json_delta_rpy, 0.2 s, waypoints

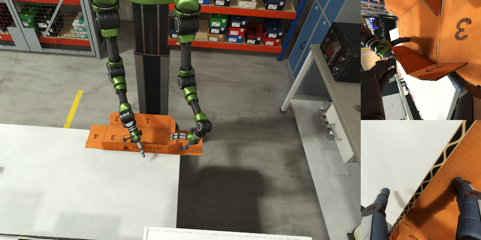R 510 -34 836, 21 14 -97, -80 -55 -25, 126, tips 0 -75 146, 12 74 147, -12 75 146. L 488 211 893, 2 -86 -50, 11 50 -86, 101, tips 0 60 146, 12 -58 146, -12 -58 147. Base. Camera 1489 193 2354, -63 2 -77, -4 100 5

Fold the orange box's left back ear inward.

{"right": {"position": {"x": -4.0, "y": 1.3, "z": -9.9}, "rotation": {"roll": 1.4, "pitch": -1.7, "yaw": 1.2}, "thumb": {"thumb_x": 0.0, "thumb_y": 0.2, "thumb_z": 0.1}, "index": {"index_x": 0.0, "index_y": -2.4, "index_z": 1.4}, "middle": {"middle_x": 0.0, "middle_y": -1.6, "middle_z": 0.7}}, "left": {"position": {"x": -47.2, "y": -42.8, "z": 0.9}, "rotation": {"roll": -0.3, "pitch": 0.1, "yaw": -0.1}, "grip": 0.79, "thumb": {"thumb_x": 0.0, "thumb_y": -0.7, "thumb_z": 0.2}, "index": {"index_x": 0.0, "index_y": -0.4, "index_z": -0.1}, "middle": {"middle_x": 0.0, "middle_y": 0.2, "middle_z": -0.1}}, "base": {"forward": 0.1, "left": -0.2, "turn_left": 0.0}}
